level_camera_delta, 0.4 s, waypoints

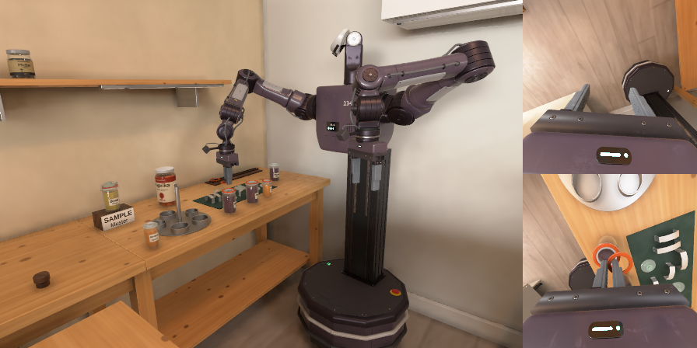R -149 358 1289, 0 100 0, -55 0 83, 8. L 288 261 880, 1 100 0, -36 0 93, 73. Base. Camera 494, -1 25 97, 100 3 0

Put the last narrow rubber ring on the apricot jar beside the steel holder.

R509494448500489500492 L500500500500500500500 B500500500
